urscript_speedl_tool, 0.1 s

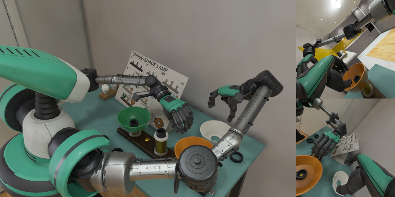R 258 551 706, -9 99 12, -56 -14 82, 72, tips 15 3 124, 24 90 126, 6 90 125, -10 40 66, -21 39 59. L 109 616 681, 35 81 -47, -38 58 72, 27, tips 15 -25 125, 21 -68 125, 4 -67 125, -13 -68 122, -27 -71 109. Base. Camera 823, -1 57 82, 100 1 0

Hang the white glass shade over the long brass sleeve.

speedl(in_tool([0.000, 0.000, 0.000, 0.00, -0.01, -0.03]), a=5) # right
rq_move(63) # right
set_thumb([0.000, 0.000, 0.000]) # right
set_index([0.000, 0.000, 0.000]) # right
set_middle([0.000, 0.000, 0.000]) # right
set_ring([0.000, 0.000, 0.000]) # right
set_little([0.000, 0.000, 0.000]) # right
speedl(in_tool([0.000, 0.000, 0.000, 0.00, 0.00, 0.00]), a=5) # left
rq_move(183) # left
set_thumb([0.000, 0.000, 0.000]) # left
set_index([0.000, 0.000, 0.000]) # left
set_middle([0.000, 0.000, 0.000]) # left
set_ring([0.000, 0.000, 0.000]) # left
set_little([0.000, 0.000, 0.000]) # left
set_base([0.000, 0.000, 0.00])
